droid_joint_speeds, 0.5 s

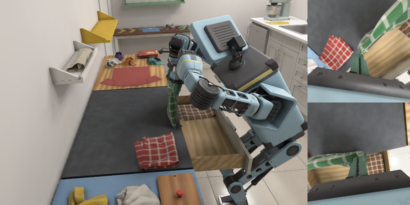R joints 146 58 -82 120 102 -102 63, 456 -267 1018, 24 -2 -97, 0 -100 2, 4. L joints 144 16 -79 104 -81 101 -153, 455 18 1020, 24 1 -97, -85 -47 -21, 3. Torso joints 304. Base. Camera 629 1204 1600, -4 -88 -46, -100 7 -4

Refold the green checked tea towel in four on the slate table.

[-0.16, -0.07, -0.10, -0.14, -0.21, 0.14, -0.11, 0.99, -0.14, -0.01, -0.12, -0.14, -0.18, -0.10, -0.04, 1.00, -0.001, 0.000, 0.000, 0.000]
